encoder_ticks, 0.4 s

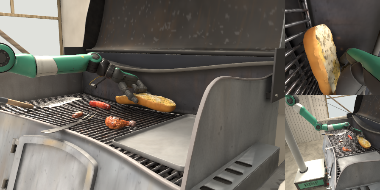R joints 9 30 61 -49 -46 -8, 808 -271 170, 1 -82 -58, 100 0 0, 46, tips 22 13 154, 21 103 155, 8 55 81. Camera -8 -1042 396, 71 67 -19, 69 -73 0
2148,2387,2744,1485,1520,1955,46,22,13,154,21,103,155,8,55,81

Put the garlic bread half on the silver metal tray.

2154,2366,2823,1526,1484,1892,30,21,18,154,21,98,155,8,55,80
